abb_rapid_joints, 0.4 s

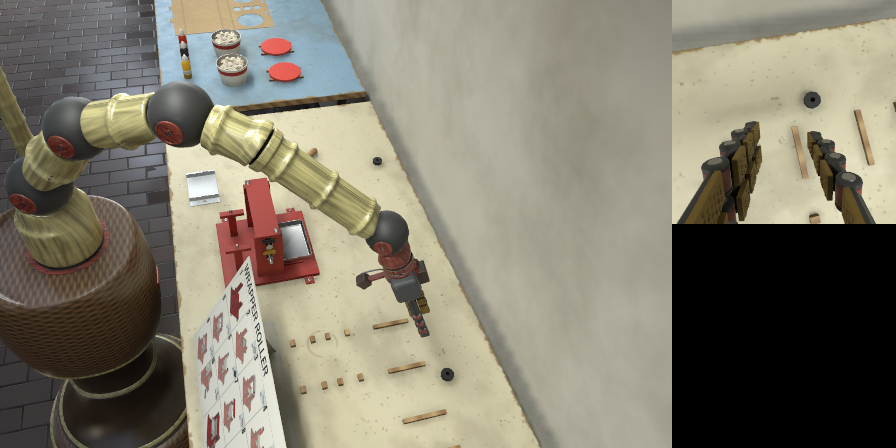R joints 28 39 21 63 1 35 -19, 770 -381 149, 33 -16 -93, -18 -98 10, 47. Torso joints 221. Base. Camera 383 -959 1176, 20 64 -74, 97 -26 4
MoveAbsJ [27.6,38.7,21.1,63.3,1.4,34.9,-19.0], vmax, fine, tool0;
g_MoveTo 47.4;
Set_torso [220.7];
Set_base [0.0,0.0,0.0];

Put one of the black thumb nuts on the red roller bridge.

MoveAbsJ [29.7,58.8,11.6,43.0,0.3,48.3,-3.1], vmax, fine, tool0;
Set_base [0.1,0.0,0.0];
